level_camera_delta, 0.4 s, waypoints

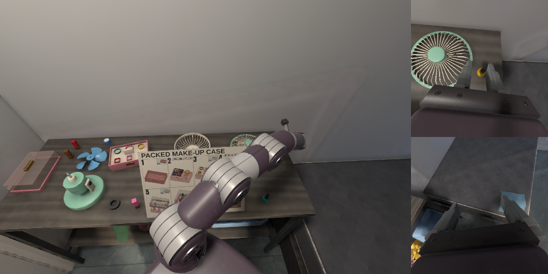R 496 543 -161, 68 65 35, 47 0 -88, 94. L 368 697 636, 3 75 66, 100 2 -8, 33. Base. Head 42 46. Camera 805, 0 72 69, 100 0 0

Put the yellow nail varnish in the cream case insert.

R500500500500500500500 L509505501501503499500
